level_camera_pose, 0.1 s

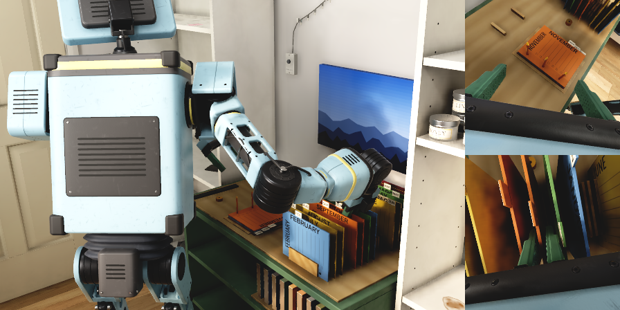R 299 687 1311, -23 91 34, 82 0 57, 12. L -34 640 1678, 63 70 -35, -48 -1 -88, 110. Base. Camera 817, -1 34 94, 100 4 0
R575672578477591534582500557012 L491660669563570465452499412110 B500500500

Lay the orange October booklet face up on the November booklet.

R575671578477591534582500557000
